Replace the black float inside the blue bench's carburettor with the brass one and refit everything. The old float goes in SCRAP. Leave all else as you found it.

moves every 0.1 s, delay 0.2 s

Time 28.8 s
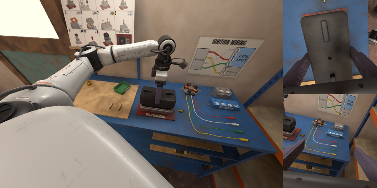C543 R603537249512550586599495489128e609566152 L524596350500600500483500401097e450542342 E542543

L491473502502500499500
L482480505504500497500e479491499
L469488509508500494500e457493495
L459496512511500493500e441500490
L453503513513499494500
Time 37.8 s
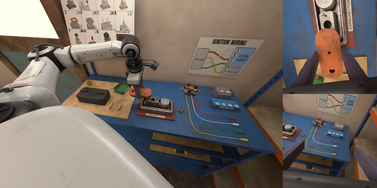C543 R603537249512550586599495489128e609566151 L497595352511597522485524404056e418539333 E542543

L449519499490499507500
L451523497486500507500
L455526496486500505500
L465528497489500503500
L477530498493500502506
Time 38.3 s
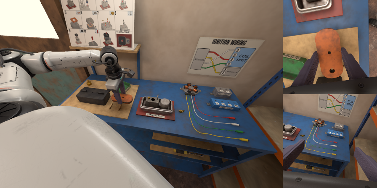C543 R603537249512550586599495489128e609566151 L470607351502600509483510402056e399538319 E542543

L489524499
L497516500499500501500
L500508500
hold
L500501500
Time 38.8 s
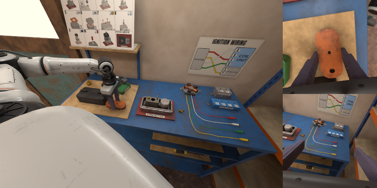C543 R603537249512550586599495489128e609566152 L461619350500600500483500401056e396538315 E542543

hold
hold
hold
L500501500500500500515
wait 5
L500494500
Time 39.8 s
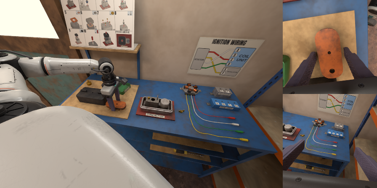C543 R603537249512550586599495489128e609566151 L461620350500600500483500401071e396538316 E542543

L501485500
L506479500501500499500
L515478500503500499500
L528481501507500499503
L541484502511499497500
